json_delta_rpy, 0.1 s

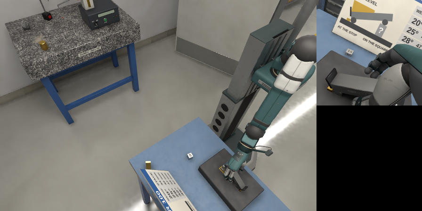R 264 -512 105, 31 -4 -95, -6 -100 2, 49, tips 15 15 124, 22 79 125, 4 79 125. Base. Camera 315 -989 1047, -49 36 -79, 58 81 0

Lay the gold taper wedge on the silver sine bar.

{"arm": {"position": {"x": -0.4, "y": -0.4, "z": 12.0}}}
